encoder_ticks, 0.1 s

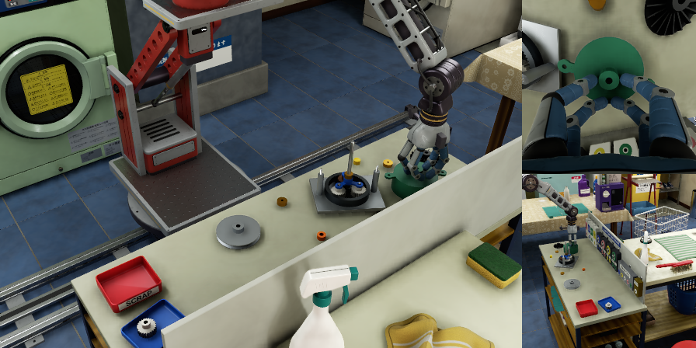R joints -15 80 55 0 45 -59, 870 190 65, 0 0 -100, 27 96 0, 31, tips 18 -23 146, 18 24 146, -18 10 142, -18 -10 142. Torso joints 565. Base. Camera 1536 -772 911, -64 46 -61, 58 81 0
1874,2962,2673,2051,2556,1375,31,18,-23,146,18,24,146,-18,10,142,-18,-10,142,565,0,0,2048

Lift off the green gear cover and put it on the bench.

1874,2962,2673,2051,2557,1375,39,18,-28,146,18,27,147,-18,24,146,-18,-24,146,565,0,0,2048
